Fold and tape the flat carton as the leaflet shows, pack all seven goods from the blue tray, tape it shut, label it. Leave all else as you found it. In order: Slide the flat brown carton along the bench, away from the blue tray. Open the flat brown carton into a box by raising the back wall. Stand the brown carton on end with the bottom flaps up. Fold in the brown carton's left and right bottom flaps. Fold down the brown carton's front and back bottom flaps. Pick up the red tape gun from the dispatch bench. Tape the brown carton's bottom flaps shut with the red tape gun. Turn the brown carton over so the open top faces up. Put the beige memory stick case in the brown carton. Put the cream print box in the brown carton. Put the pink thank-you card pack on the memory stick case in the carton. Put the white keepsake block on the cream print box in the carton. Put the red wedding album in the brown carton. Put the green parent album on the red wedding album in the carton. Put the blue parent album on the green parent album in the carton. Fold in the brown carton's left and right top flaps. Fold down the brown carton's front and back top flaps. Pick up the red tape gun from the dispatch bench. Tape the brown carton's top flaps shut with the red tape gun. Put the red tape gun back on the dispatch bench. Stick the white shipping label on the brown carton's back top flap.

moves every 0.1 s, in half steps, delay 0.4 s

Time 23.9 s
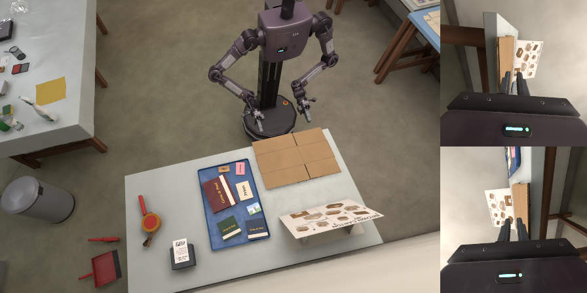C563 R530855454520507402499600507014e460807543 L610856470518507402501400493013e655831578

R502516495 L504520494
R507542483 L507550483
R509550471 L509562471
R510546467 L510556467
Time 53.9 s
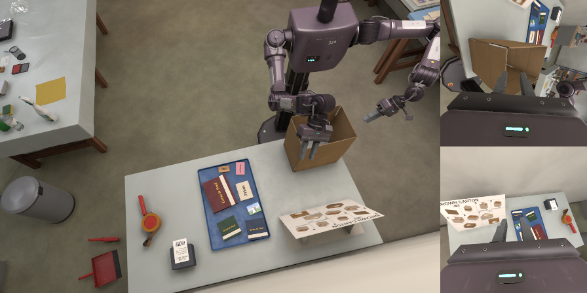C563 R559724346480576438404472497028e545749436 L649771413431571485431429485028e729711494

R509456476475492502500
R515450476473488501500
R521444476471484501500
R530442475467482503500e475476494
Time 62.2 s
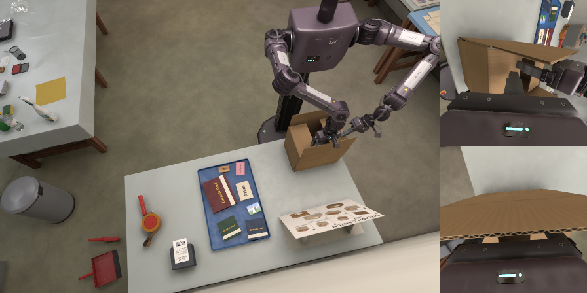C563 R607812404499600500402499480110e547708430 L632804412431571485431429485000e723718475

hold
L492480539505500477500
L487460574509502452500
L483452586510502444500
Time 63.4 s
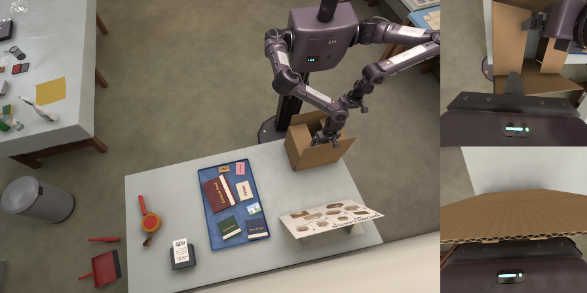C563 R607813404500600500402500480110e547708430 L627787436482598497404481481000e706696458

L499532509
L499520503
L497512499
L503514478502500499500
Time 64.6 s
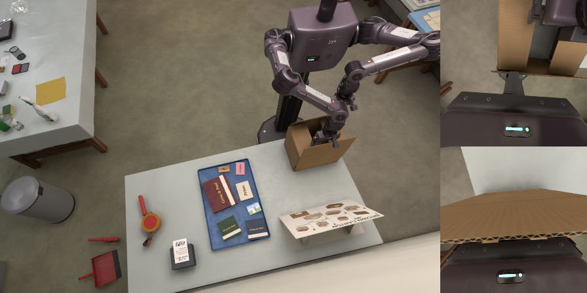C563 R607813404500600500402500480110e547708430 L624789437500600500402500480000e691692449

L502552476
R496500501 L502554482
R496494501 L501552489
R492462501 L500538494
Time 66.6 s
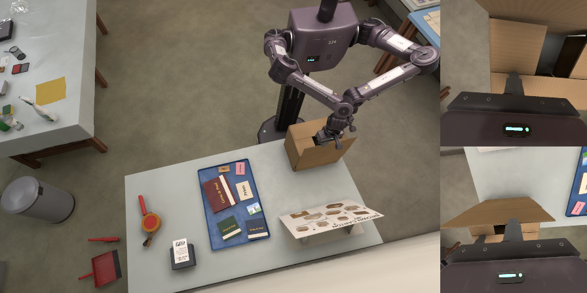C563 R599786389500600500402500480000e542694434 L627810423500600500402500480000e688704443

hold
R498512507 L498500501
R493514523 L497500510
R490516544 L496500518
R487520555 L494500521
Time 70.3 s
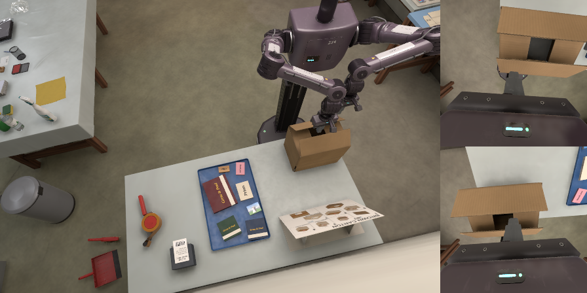C563 R596781408500600500402500480000e530689437 L625781433500600500402500480000e692686452

B505489498
B507483498
B509477497
B511471496
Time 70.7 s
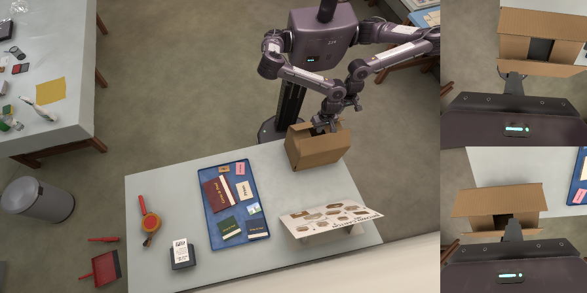C563 R596781408500600500402500480000e530689437 L625781433500600500402500480000e692686452

B513466496
B514461496
B516457495
B518453494
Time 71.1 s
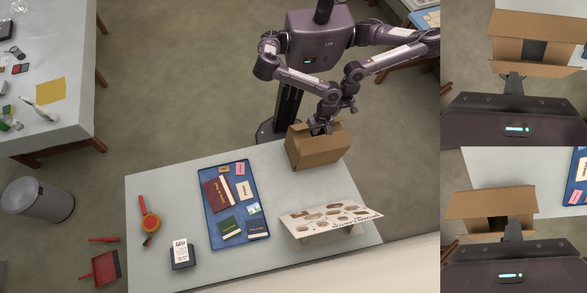C563 R589781405500600500402500480000e523689434 L618781430500600500402500481000e684686447

B520449494
B521446493
B522443493
B523440493
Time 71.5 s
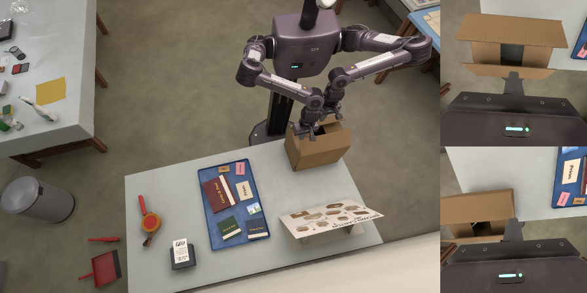C563 R570781398500600500402500482000e505689428 L599781423500600500402500483000e666686440

B523437493
B524436492
B524436492
B525436492
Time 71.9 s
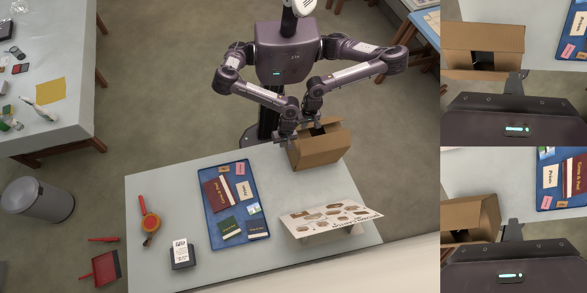C563 R544781388500600500401500484000e479689420 L574781412500600500401500485000e641686428

B525435492
B525436492
B523438492
B523439492
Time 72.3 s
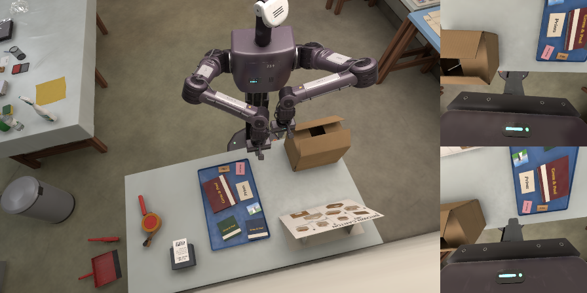C563 R512781378500600500401500486000e449689411 L543781402500600500401500487000e611686415

B523440493
B522443494
B520447494
B519451494
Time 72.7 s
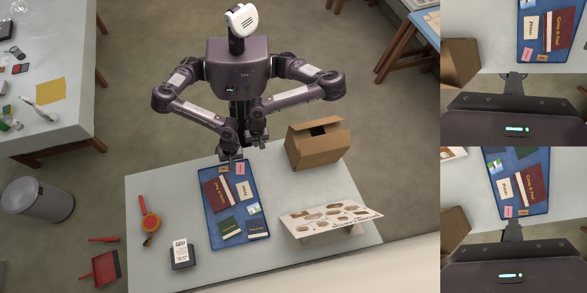C563 R480781368500600500401500489000e418689403 L512781391500600500401500489000e580686403

B517454494
B516459495
B514464496
B512469496
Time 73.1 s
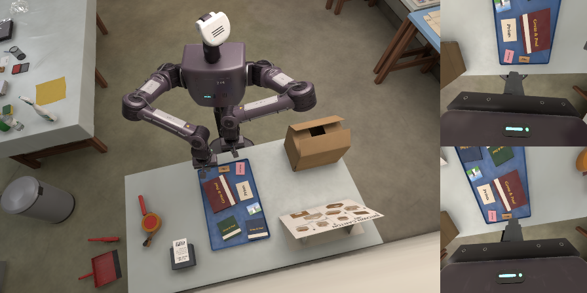C563 R452781360500600500400500491000e390689397 L483781382500600500400500491000e552686393

B510473496
B508479497
B506485499
B503491499
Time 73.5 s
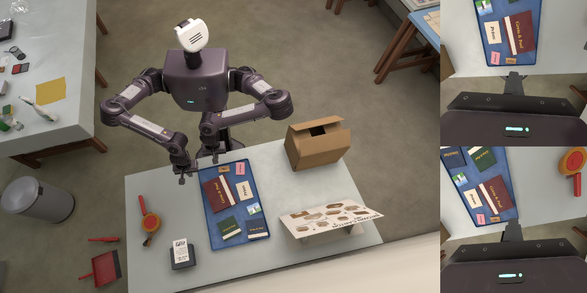C563 R430781355501600500400501492000e370689392 L462781376501600500400501493000e532686386

hold
hold
hold
hold
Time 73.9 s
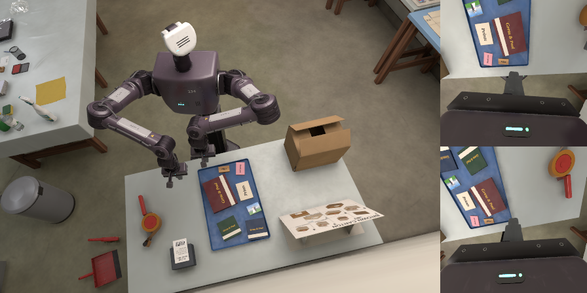C563 R419781352501600500400501493000e359689390 L451781373501600500400501494000e521686382

hold
hold
hold
hold
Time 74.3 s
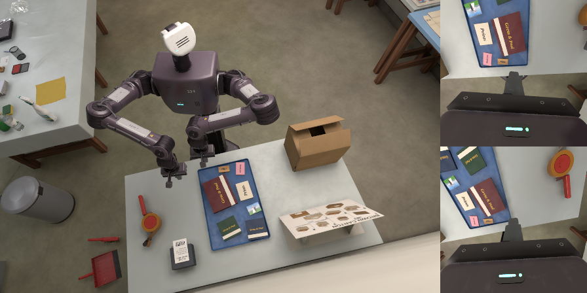C563 R419781352500600500400500493000e358689390 L452781373500600500400500494000e520686382

hold
hold
R474528469492488482540
R443556433484476465540
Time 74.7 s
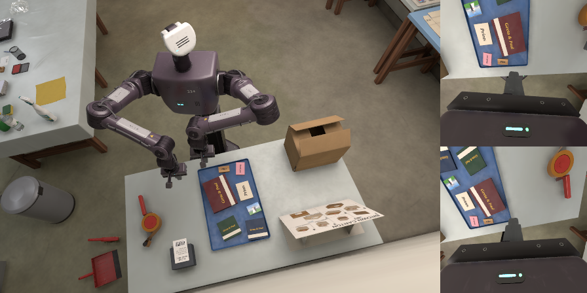C563 R419781352500600500400500493000e359689390 L451781373500600500400500494000e520686382

R415570425480476465540
R402572430475480470540
R395572445474486479540
R391570459473490488528e433544544
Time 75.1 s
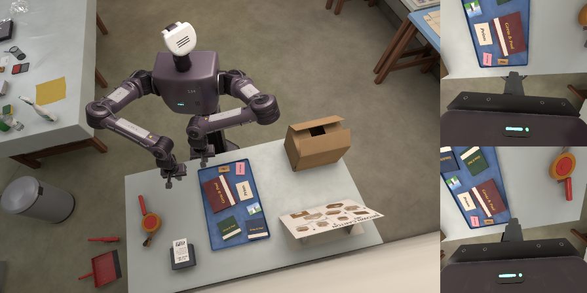C563 R418784349506600497401505489000e354691391 L452781373500600500400500494000e520686382

R387568471471494495500e442546545
R382566481473496501500e442556552
R375566494477498506500e449562553
R376566502478498510500e457552553
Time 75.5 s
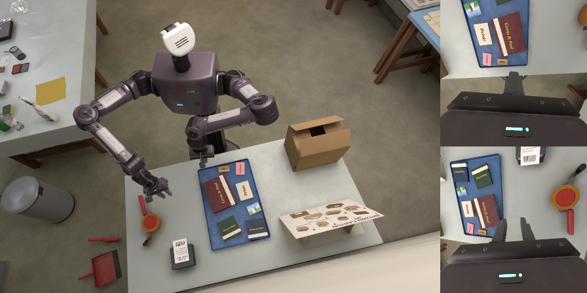C563 R397799334528595484407523472036e333704399 L451781373500600500400500494000e520686382

R387578511480500511500e472548541
R400592517485500511500e483554531
R412598520487500513500e494554515
R420596521487500513500e502548506
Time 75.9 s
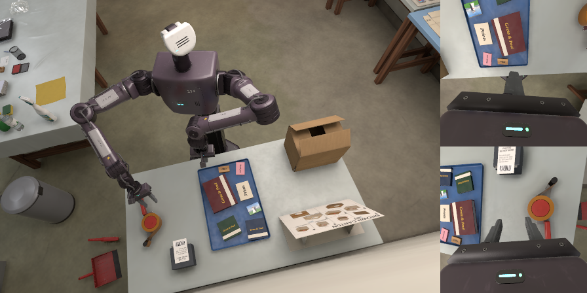C563 R371815329530590467408517464050e320715411 L451781373500600500400500494000e520686382

R455560516492500509500e503532503
R487518506
hold
hold
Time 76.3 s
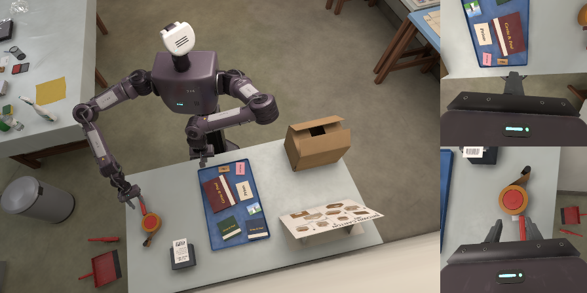C563 R348834331522587457408505462050e315726419 L451781373500600500400500494000e520686382

hold
hold
R503496501
R504496501
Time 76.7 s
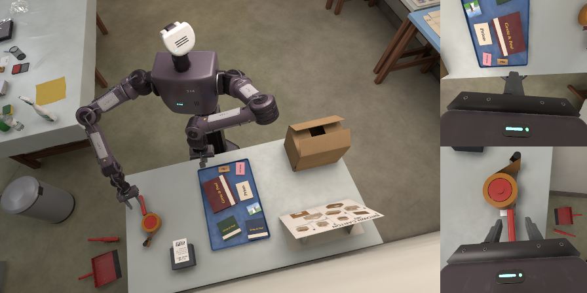C563 R341843333519587454407500462050e315730419 L451781373500600500400500494000e520686382

hold
hold
hold
R508528499500500500497
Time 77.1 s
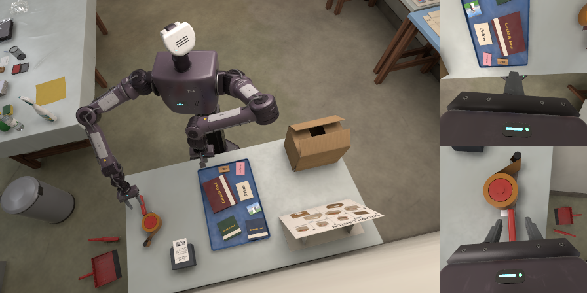C563 R341843333519587454407500462050e315730419 L451781373500600500400500494000e520686382

R514560497
R517570494
R514564493
R513554489
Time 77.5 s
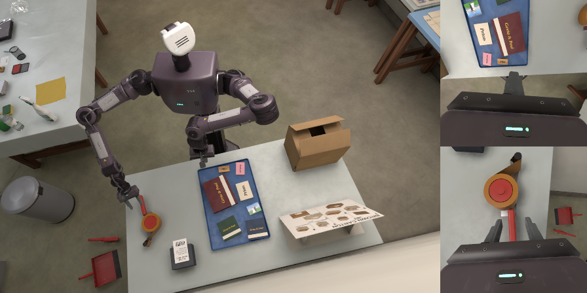C563 R342843333519587454407500462050e315730419 L451781373500600500400500494000e520686382

R511542488
R510534486
R509530484
R508516491498502501497
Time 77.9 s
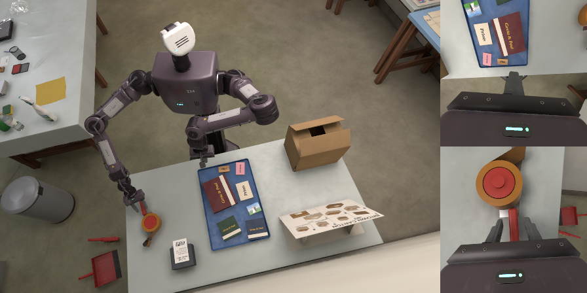C563 R345859331519587454407500462047e322739413 L451781373500600500400500494000e520686382

R504504499
hold
hold
R501496504500500500460
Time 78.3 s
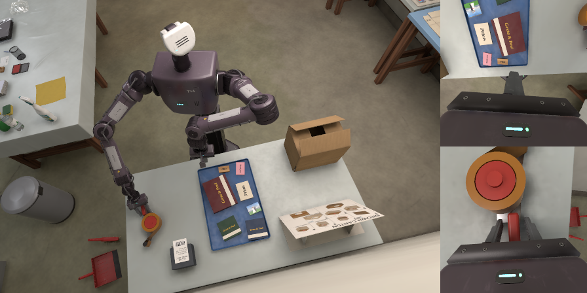C563 R347866327519587454407500462047e328746408 L451781373500600500400500494000e520686382

R501498504500500500460
R501498502500500500470
hold
hold
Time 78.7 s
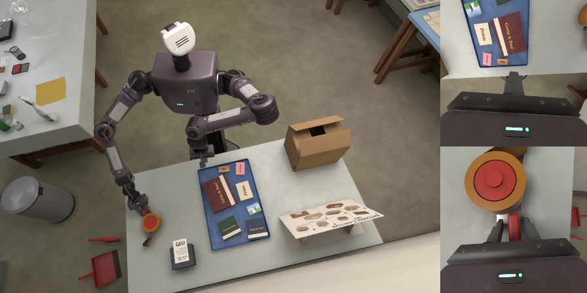C563 R347867327519586453407500463037e329747408 L451781373500600500400500494000e520686382

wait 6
R501498502
hold
hold
R501470502
R501438502
R502402499
R503382508
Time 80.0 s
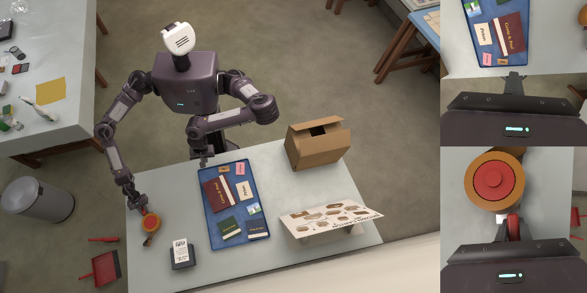C563 R346867327519586453407500463022e329747408 L451781373500600500400500494000e520686382

R501372510497500499500e458430531
R502370512e463432540
R501372516e465444552
R498374524e467450558
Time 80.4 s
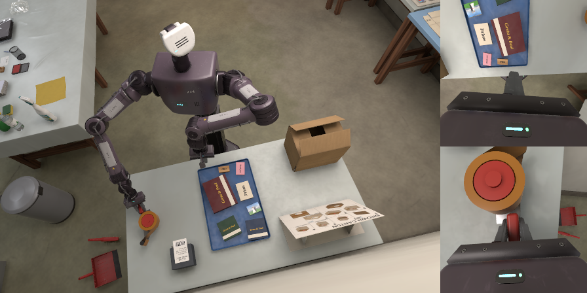C563 R346852328518587454407500463022e323739411 L451781373500600500400500494000e520686382

R495378535
R494378544
R493378549
R492380551
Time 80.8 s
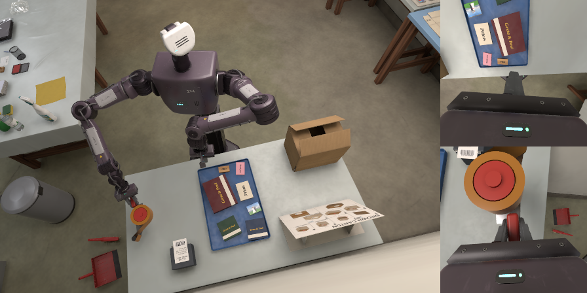C563 R345825332518587454407500463022e313724422 L451781373500600500400500494000e520686382

R493382553
R495390548
R497430528
R501474508
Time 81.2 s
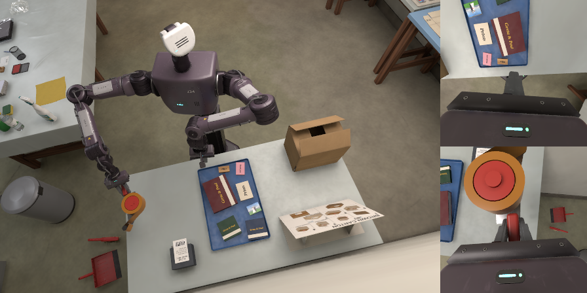C563 R343800341518587454407500463022e307717439 L451781373500600500400500494000e520687382

hold
hold
hold
R504492505 B499502499
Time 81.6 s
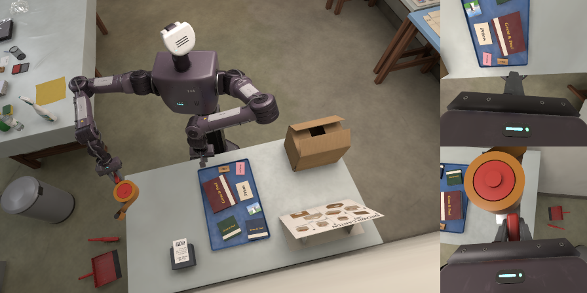C563 R342782350518587454407500463022e306718452 L451781374500600500400500494000e520687382

B497505499
B494510498
B492514497
B490518496
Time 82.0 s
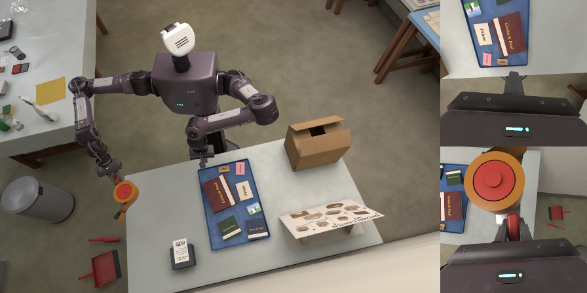C563 R341782349518587454407500463022e306717452 L451781373500600500400500494000e520687382

B487521495
B485524495
R501496504 B483528494
B482532493
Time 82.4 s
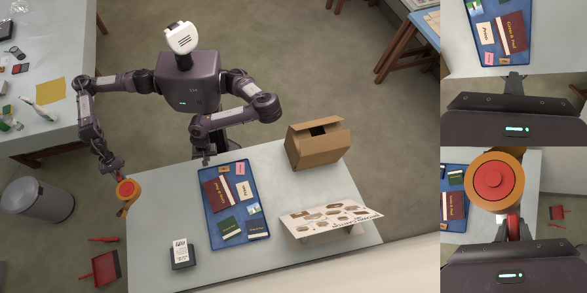C563 R345782353518587454407500464022e310717455 L455781375500600500400500495000e524687384

R503496503497500499500 B480535492
B478538491
B476541491
B474544490
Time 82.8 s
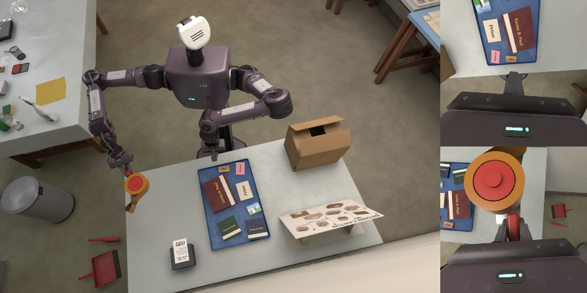C563 R356782360517587454406500465022e321717462 L466781381501600500400501497000e534687388

B472546490
B471549489
B470552489
R504494501497500499500 B469554488
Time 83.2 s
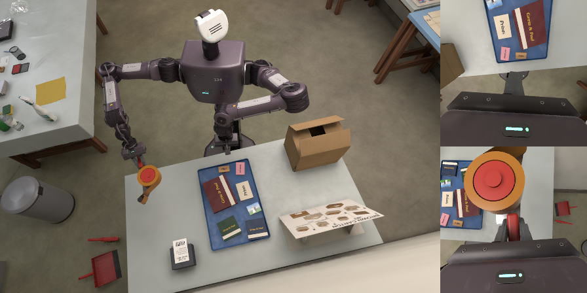C563 R371782370516587453405500468022e338718474 L482781388500600500400500499000e550687393

B468555487
B466558487
R503496503 B465559487
B465561486
